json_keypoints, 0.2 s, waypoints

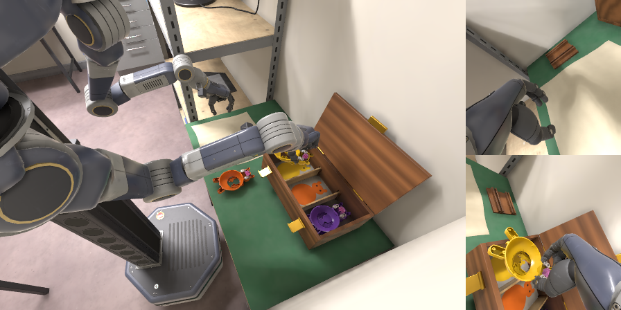R 550 -9 149, 27 -9 -96, 65 75 11, 16, tips 15 25 124, 15 66 125, 7 45 63, -10 42 56, -22 42 51. L 351 318 75, 0 0 -100, -97 -23 0, 45, tips 15 -17 124, 24 -77 125, 6 -77 126, -10 -40 66, -22 -40 59. Base. Camera 305 -369 656, 7 61 -79, 99 -15 -3
{"right": {"points": [517.2, 1.7, 264.1, 538.3, -22.6, 147.1, 561.6, 4.3, 151.2], "thumb": [15.0, 24.7, 124.2], "index": [15.3, 66.5, 125.3], "middle": [6.6, 44.6, 62.9], "ring": [-9.9, 42.3, 56.2], "little": [-21.8, 41.5, 50.7]}, "left": {"points": [350.2, 317.3, 194.7, 319.2, 310.2, 74.6, 382.2, 325.2, 74.9], "thumb": [14.6, -17.2, 124.2], "index": [24.0, -76.8, 125.5], "middle": [6.5, -77.0, 125.6], "ring": [-9.7, -40.0, 66.1], "little": [-21.7, -39.6, 59.3]}, "base": [0.0, 0.0, 0.000]}

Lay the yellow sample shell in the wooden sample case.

{"right": {"points": [540.7, 4.7, 259.3, 571.5, 2.4, 142.9, 575.7, 22.5, 145.4], "thumb": [16.0, 35.8, 122.0], "index": [16.8, 55.4, 122.3], "ring": [-10.0, 42.5, 56.2], "little": [-21.1, 40.6, 51.2]}, "left": {"points": [349.1, 316.8, 195.0, 318.2, 309.8, 74.8, 381.4, 324.7, 75.2], "thumb": [14.8, -17.8, 124.3], "index": [24.0, -76.0, 125.5], "middle": [6.4, -76.1, 125.6], "ring": [-9.7, -39.9, 65.9], "little": [-21.3, -39.5, 58.7]}, "base": [-0.2, 0.0, 0.000]}
